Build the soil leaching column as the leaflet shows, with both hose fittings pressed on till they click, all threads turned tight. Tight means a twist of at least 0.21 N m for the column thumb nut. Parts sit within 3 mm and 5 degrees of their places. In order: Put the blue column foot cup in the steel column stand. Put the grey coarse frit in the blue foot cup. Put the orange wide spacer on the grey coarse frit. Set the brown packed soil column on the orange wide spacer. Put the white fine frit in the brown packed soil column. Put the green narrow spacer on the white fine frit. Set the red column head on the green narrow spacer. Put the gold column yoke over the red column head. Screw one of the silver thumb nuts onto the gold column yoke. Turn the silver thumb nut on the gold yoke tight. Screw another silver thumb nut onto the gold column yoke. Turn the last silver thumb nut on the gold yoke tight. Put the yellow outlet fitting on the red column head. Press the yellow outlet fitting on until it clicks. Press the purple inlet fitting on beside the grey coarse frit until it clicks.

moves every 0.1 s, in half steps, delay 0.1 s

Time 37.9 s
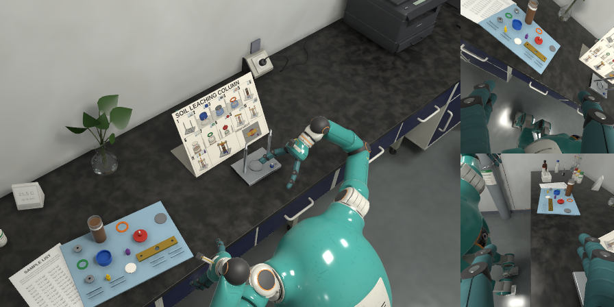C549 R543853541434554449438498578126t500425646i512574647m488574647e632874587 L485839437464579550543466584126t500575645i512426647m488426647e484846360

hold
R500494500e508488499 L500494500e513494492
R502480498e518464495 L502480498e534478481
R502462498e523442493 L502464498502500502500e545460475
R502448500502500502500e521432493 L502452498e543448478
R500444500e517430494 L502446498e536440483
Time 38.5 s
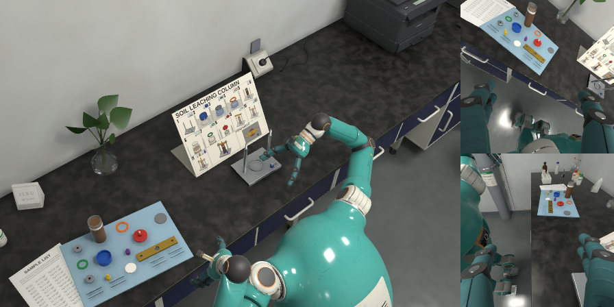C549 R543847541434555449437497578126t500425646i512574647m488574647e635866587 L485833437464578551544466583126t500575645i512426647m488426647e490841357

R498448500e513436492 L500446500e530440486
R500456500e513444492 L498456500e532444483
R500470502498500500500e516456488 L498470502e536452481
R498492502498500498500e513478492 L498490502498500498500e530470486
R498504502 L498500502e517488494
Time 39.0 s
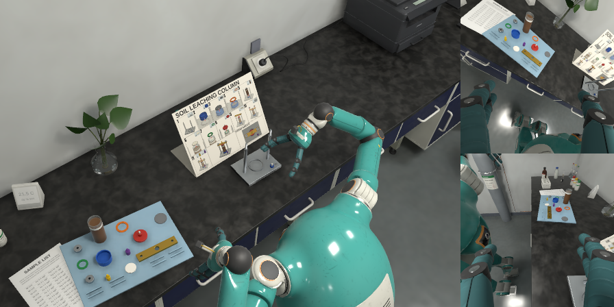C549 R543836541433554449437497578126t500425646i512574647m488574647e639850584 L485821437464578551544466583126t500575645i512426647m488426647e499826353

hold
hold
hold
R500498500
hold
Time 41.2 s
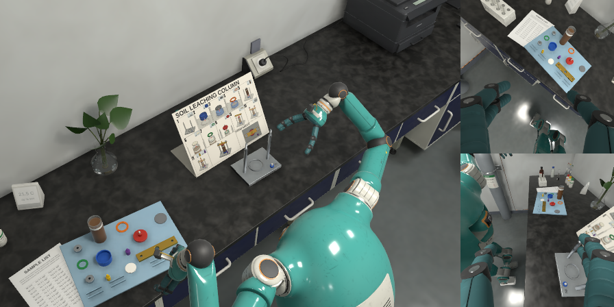C549 R562833570434554448438498578126t500425646i512574647m488574647e648855580 L452820418455587518521491597085t500555646i512453646m488453646e493819356

R549488578 L412494448479478507500t500491500e497472510
R549488576 L412496448479478509500t500491496e503468510
R546490568502500500500 L421496453481482509500t500491493
R541490559e510468499 L432496459483486508500t500499501i500503499m500503499
R529494546e519460493 L449498469487488508500t500489502i500509498m500509498
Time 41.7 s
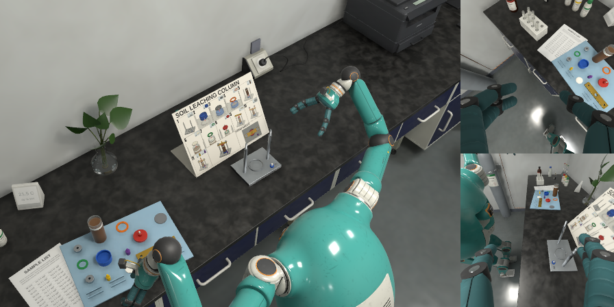C549 R575831589434554448437498578126t500425646i512574647m488574647e649850580 L429818405450586494504509600063t500542641i512461640m488461640e491813359

R519494532e513472494 L465498481491492505500t500498497i500500499m500500499
R510498515e506488497 L482498490t500491497i500503500m500503500
Lt500487494i500507499m500507499
L500498498t500503498i500497501m500497501
Lt500506498
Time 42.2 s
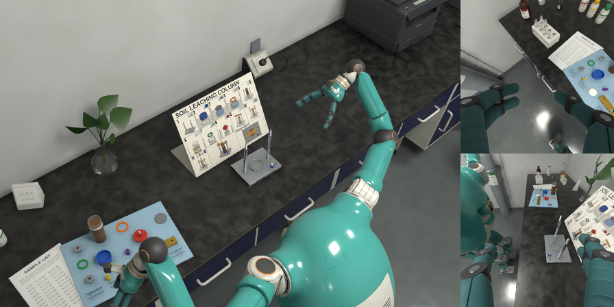C549 R579830595434555448437498578126t500425646i512574647m488574647e651846579 L423818401448584487499514599045t500531640i512468639m488468639e490812360

B501500499
Li500496500m500496500 B505501491
R498500502 B514502475
B524503458
B532504445
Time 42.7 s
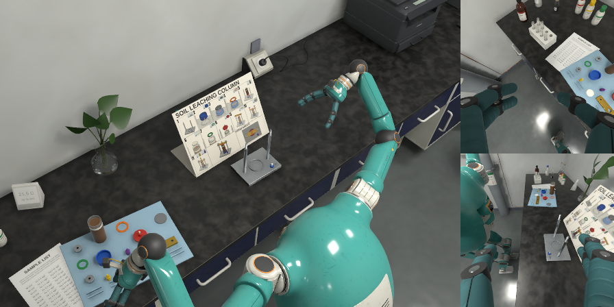C549 R584830597431555452441497581126t500425646i512574647m488574647e655846578 L418817410447584490504514599060t500539638i512462639m488462639e480812370

R497502505 B537504436
B538504435
B535504438
B529504448
B522503460
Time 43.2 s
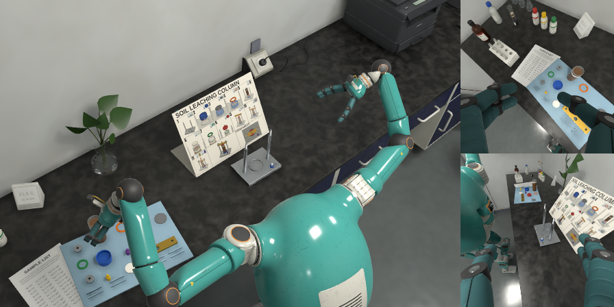C549 R602830607422555469462498592126t500425646i512574647m488574647e668846571 L398818464446584502526515595061t500539638i512461639m488461639e449812409

B513502477
hold
hold
hold
hold
